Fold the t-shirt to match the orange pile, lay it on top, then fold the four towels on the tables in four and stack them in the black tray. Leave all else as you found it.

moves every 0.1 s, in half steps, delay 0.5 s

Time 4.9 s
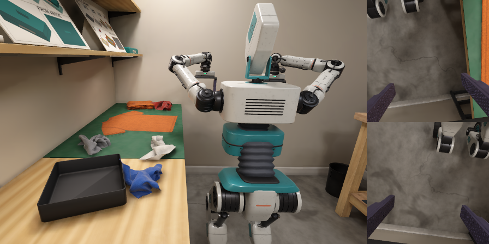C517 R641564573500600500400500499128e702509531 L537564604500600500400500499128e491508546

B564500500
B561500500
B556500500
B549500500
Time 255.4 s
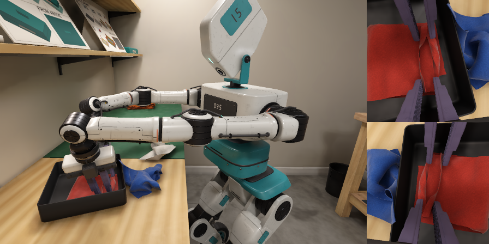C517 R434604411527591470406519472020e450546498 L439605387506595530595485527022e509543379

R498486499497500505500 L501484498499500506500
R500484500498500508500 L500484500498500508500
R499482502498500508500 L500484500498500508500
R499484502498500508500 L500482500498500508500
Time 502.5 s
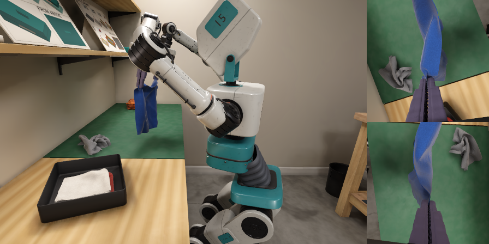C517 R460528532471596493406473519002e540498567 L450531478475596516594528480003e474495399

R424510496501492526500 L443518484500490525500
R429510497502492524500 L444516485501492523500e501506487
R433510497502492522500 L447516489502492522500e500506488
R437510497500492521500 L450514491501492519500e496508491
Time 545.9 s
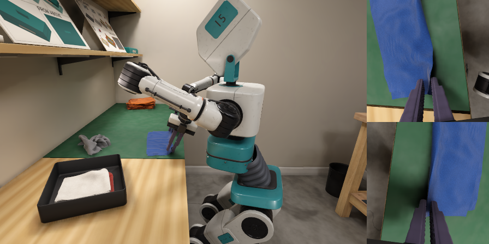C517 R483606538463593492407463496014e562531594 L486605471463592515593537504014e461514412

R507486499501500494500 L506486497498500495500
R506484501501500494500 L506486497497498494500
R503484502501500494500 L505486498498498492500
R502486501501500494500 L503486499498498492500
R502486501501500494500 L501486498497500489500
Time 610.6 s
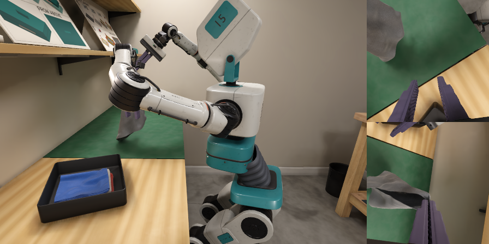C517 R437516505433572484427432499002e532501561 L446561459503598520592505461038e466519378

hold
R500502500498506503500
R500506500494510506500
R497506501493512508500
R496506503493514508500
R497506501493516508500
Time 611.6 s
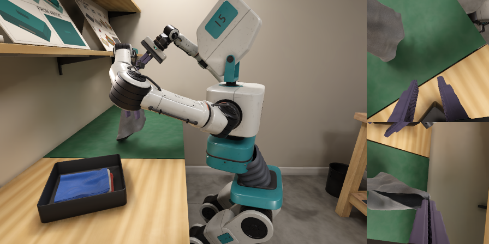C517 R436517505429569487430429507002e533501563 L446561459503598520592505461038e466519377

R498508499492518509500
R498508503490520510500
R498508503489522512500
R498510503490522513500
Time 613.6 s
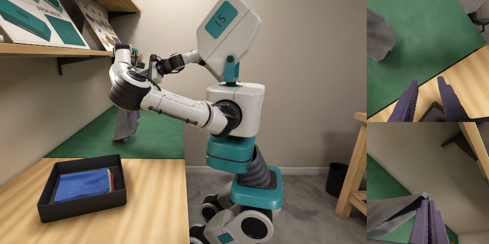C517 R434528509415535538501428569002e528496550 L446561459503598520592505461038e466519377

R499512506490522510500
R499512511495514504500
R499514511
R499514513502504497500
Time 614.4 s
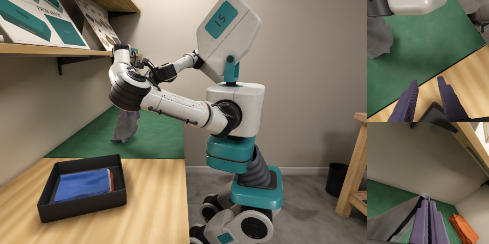C517 R433532512426528561538444573002e519500536 L446561459504598520592504461038e466519377

R501512514501502498500
R500512516499504497500
R500510516
R500510516
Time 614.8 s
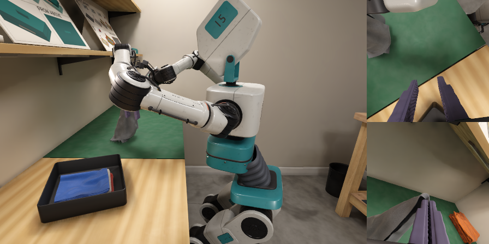C517 R433535515427529562538443572002e518501538 L446561459504598520592505461038e466519377

R500510516
R501506510
R501500503499502497500
hold
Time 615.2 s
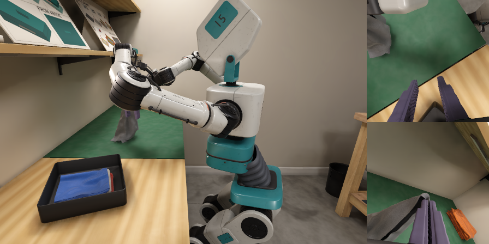C517 R433538518429530564539441571002e518502539 L446561459503598520592505461038e466519377

R500498500500500500500
R500500500
hold
hold
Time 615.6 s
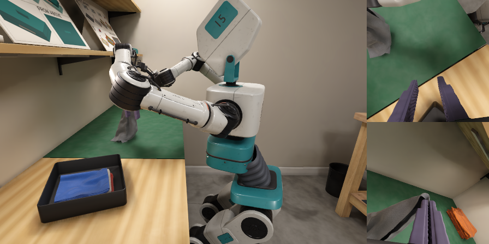C517 R433540521430531564539441571002e518503541 L446561459503598520592505461038e466519377

hold
hold
R501504507
R501506514500502500500
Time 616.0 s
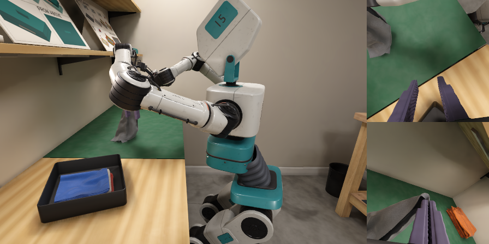C517 R433539521430531564539441571002e518503541 L446561459503598520592505461038e466519377

R502506517501502498500
R502506517499502497500
R502506517499502497500
R502504517
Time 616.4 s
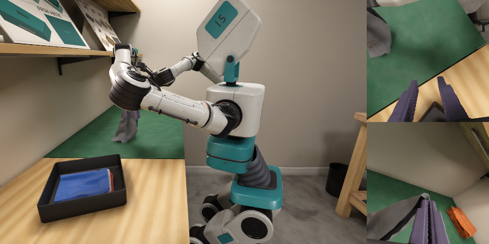C517 R433540521430531564539441571002e518503541 L446561459503598520592505461038e466519377

R501504514500502500500
R501504514500502500500
R503502515501502498500
R505502516501502498500
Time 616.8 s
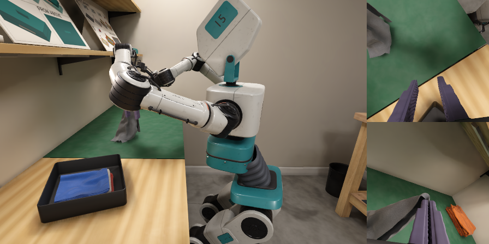C517 R434541525431532565539441571002e519503543 L446561459503598520592505461038e466519377

R505502516
R503504515498502499500
R503504515498504499500
R503502515
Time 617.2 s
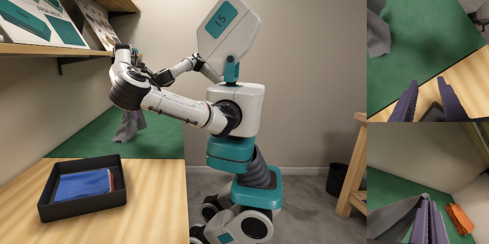C517 R434542528432533566539440570002e519504545 L446561459503598520592505461038e466519377

R503502515501502498500
R503502515
R504502514500502500500
R506502515500502500500
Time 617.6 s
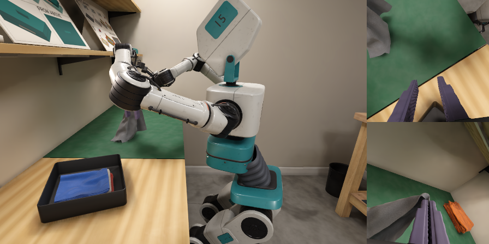C517 R435542531433533566539440570002e520504548 L446561459503598520592505461038e466519377

R505502516501502498500
R503502515
R504500514498502499500
R504500514
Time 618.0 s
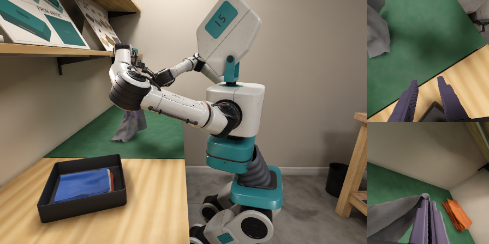C517 R436543535435534568540440569002e521504549 L446561459503598520592505461038e466519377

R506500515500502500500
R506502515501502498500
R504502514501502498500e507494504
R504502514500502500500
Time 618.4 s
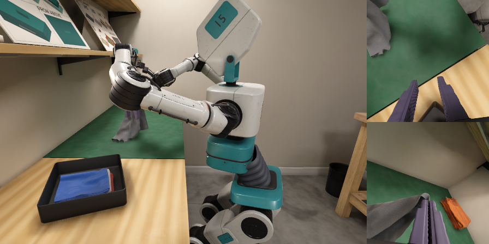C517 R436543538436534568540439568002e522504552 L446561459503598520592505461038e466519377

R505500512500502500500
R504500514
R504500514500502500500
R503500511500502500500
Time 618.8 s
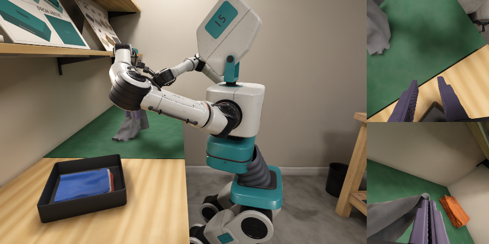C517 R437544541437535569541439568002e523504554 L446561459503598520592505461038e466519377

R503500511
R505500512501502498500
R505500512
R503500511
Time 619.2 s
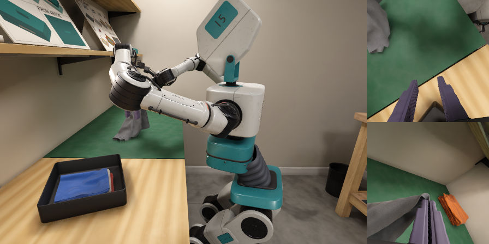C517 R438544544438535570541439568002e525504555 L446561459503598520592505461038e466519377

R504500509
R504500509498502499500
R502500508
R502500508
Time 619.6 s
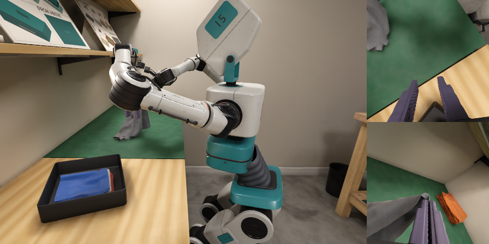C517 R439544546439536571541438567002e525504557 L446561459503598520592505461038e466519377

R504500509
R503500506
R501500503
hold
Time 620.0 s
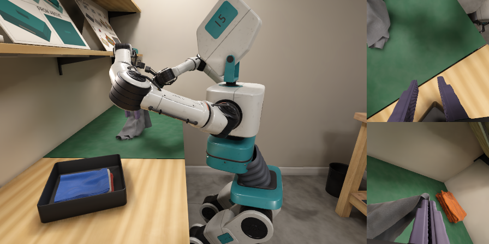C517 R440544548439536571542439567002e527504558 L446561459503598520592505461038e466519377

hold
hold
hold
hold
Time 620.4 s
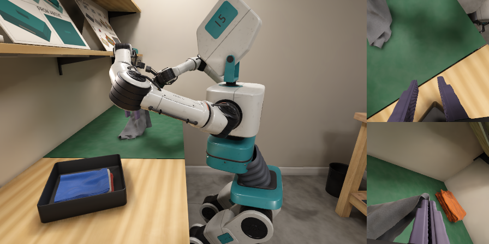C517 R441544550440537571542439567002e527504559 L446561459503598520592505461038e466519377

hold
hold
hold
hold
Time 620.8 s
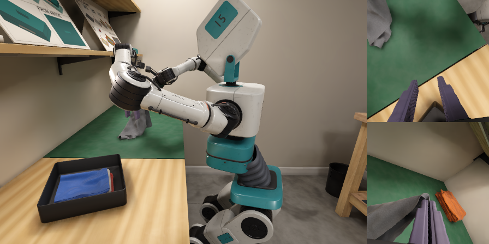C517 R441544550440537571542439567002e527504559 L446561459503598520592505461038e466519377

hold
hold
hold
hold
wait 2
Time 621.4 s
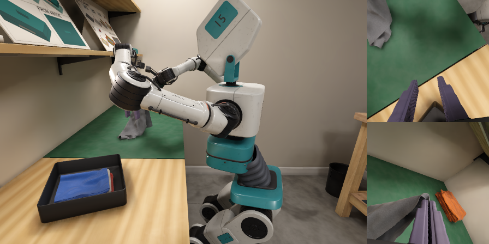C517 R441544550440537571542439567002e527504559 L446561459503598520592505461038e466519377

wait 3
R501502503502496497500
R502504505502490492500
R501506507502486492500
R501506507501482489500
R502508508502480488500
R502508508502480488500
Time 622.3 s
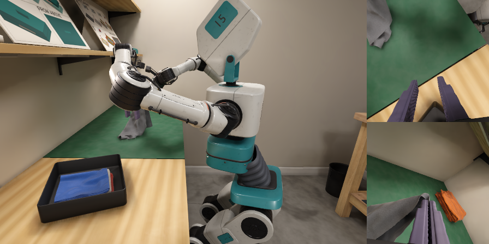C517 R441544550440537571542439567002e527504559 L446561459503598520592505461038e466519377

R502508508503478486500
R501510510504476484500
R501510510504476484500
R501510510503474483500
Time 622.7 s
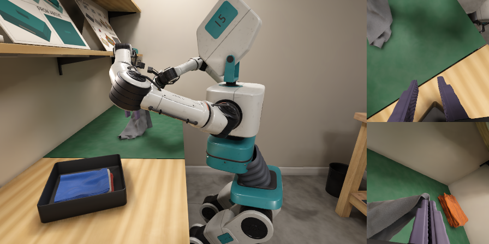C517 R441545551436539567533436569002e531504564 L446561459503598520592505461038e466519377

R501510510503472483500
R500512512503472483500e537508528
R500512512504472481500
R501512510504472481500
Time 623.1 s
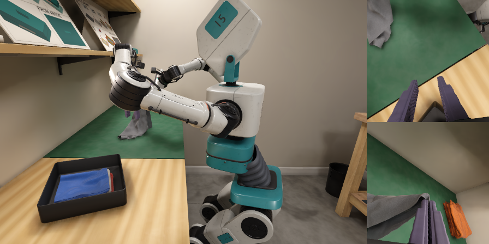C517 R441547553431544557514431571002e538505571 L446561459503598520592505461038e466519377

R502514513504470481500
R502514513505470482500
R502512513505470482500
R500510512504470481500
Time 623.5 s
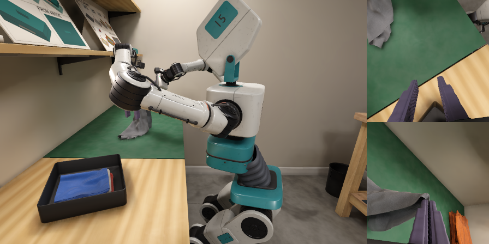C517 R441550556426553542488429570002e546508578 L446561459503598520592505461038e466519377

R501510510504470481500
R501512510505472482500
R501512510505472482500
R501512510505474482500
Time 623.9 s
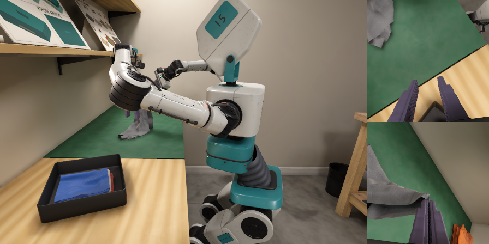C517 R442552558427562527464430562002e553511583 L446561459503598520592505461038e466519377

R501510510504474484500
R501510510504476484500
R501510510503478486500
R502508508505478487500
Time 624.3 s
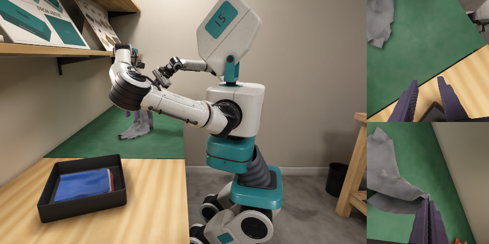C517 R442555561431572514442435550002e555514586 L446561459503598520592505461038e466519377

R501508507504480489500e485500494
R501508507504482489500e486498492
R501506507503484490500e485500494
R502506505502488492500
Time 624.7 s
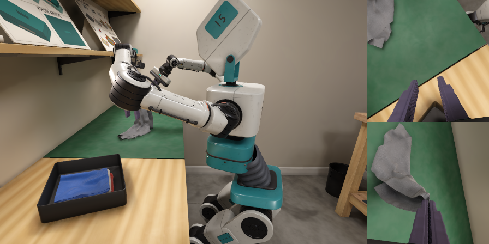C517 R442557563439580503426442535002e553516586 L446561459503598520592505461038e466519377

R501502503500494496500
hold
hold
hold
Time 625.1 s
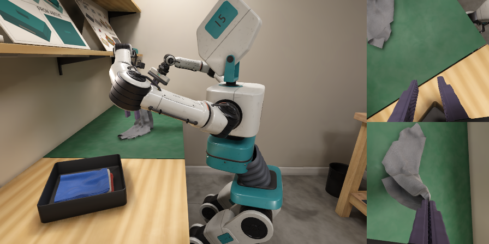C517 R443559565447585497417449522002e550516585 L446561459503598520592505461038e466519377

hold
hold
R501490494502498501500
R502480488
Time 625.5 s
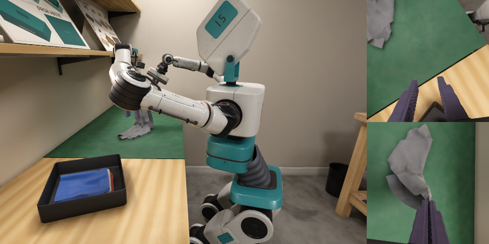C517 R443560565451587494414452517002e548517584 L446561459503598520592505461038e466519377

R503470479501496503500
R506468473501496503500
R508464470501496503500
R508462465500494504500
R508460461500494504500
R510460457500496504500
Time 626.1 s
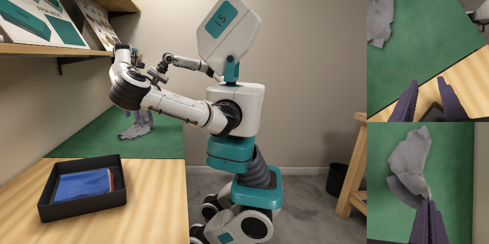C517 R443558564450586494414451516002e548516584 L446561459503598520592505461038e466519377

R510462453502494505500
R512462450502494505500
R513466448500494504500e505476487
R515468444500494504500
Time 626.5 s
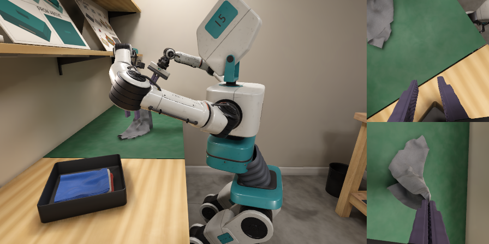C517 R444550557448585493415449513002e549513583 L446561459503598520592505461038e466519377

R516470443500496504500
R519470442501496503500
R519472442501496503500
R520476440500496504500
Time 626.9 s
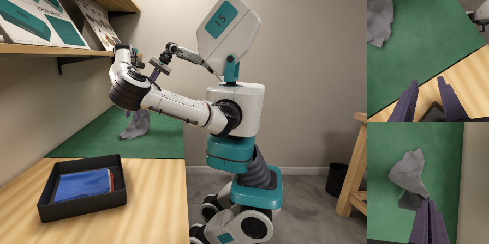C517 R446542549445583492416446509002e549509581 L446561459503598520592505461038e466519377

R519478442500496504500
R518480444500496504500
R516484447
R516486451499496502500
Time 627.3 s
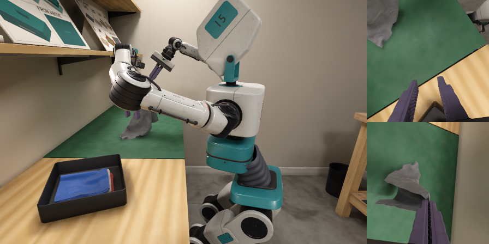C517 R450534535443581490418443506002e550504578 L446561459503598520592505461038e466519377

R515490456501496503500
R512492466
R506496481499498502500
hold
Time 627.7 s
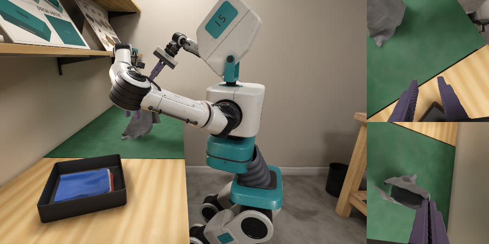C517 R454530524441580489420441504002e550500574 L446561459503598520592505461038e466519377

R500500500
hold
R500500500
hold
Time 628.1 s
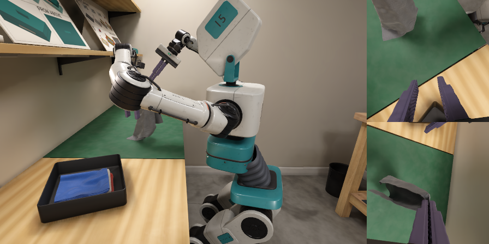C517 R457527513439578488421439502002e549497571 L446561459503598520592505461038e466519377

hold
hold
hold
hold
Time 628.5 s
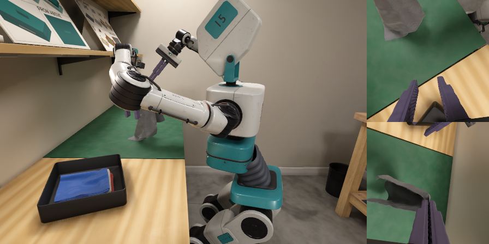C517 R458527512439578487421439502002e549497571 L446561459503598520592505461038e466519377

hold
hold
hold
hold
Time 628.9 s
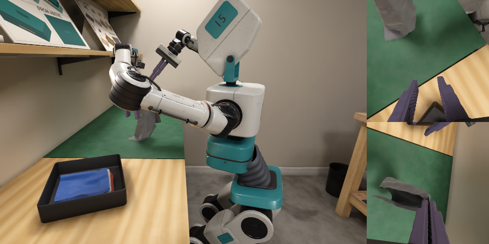C517 R458527512439578487421439502002e549497571 L446561459503598520592505461038e466519377

hold
hold
hold
hold
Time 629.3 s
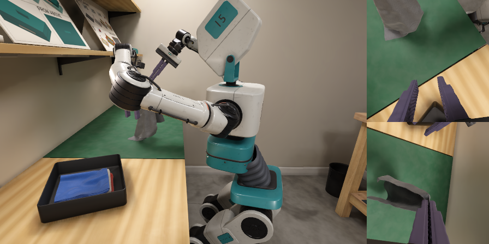C517 R458527512439578487421439502002e549497571 L446561459503598520592505461038e466519377

hold
hold
hold
hold
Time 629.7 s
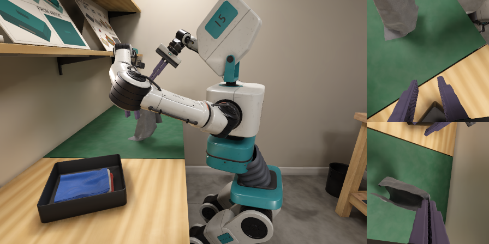C517 R458527512439578487421439502002e549497571 L446561459503598520592505461038e466519377

hold
hold
hold
hold
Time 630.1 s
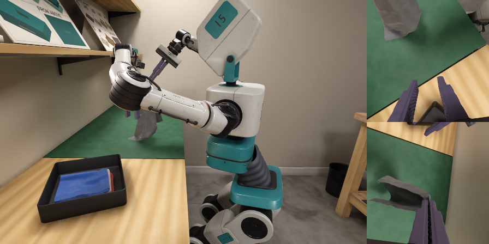C517 R458527512439578487421439502002e549497571 L446561459503598520592505461038e466519377

hold
hold
hold
hold
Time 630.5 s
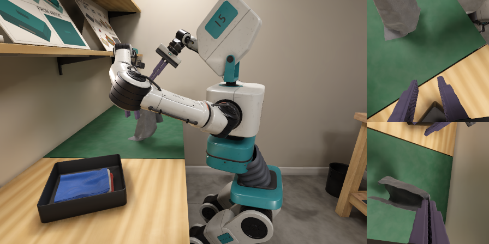C517 R458527512439578487421439502002e549497571 L446561459503598520592505461038e466519377

hold
hold
hold
hold
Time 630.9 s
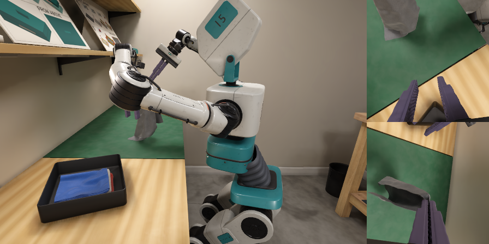C517 R458527512439578487421439502002e549497571 L446561459503598520592505461038e466519377

hold
hold
hold
hold
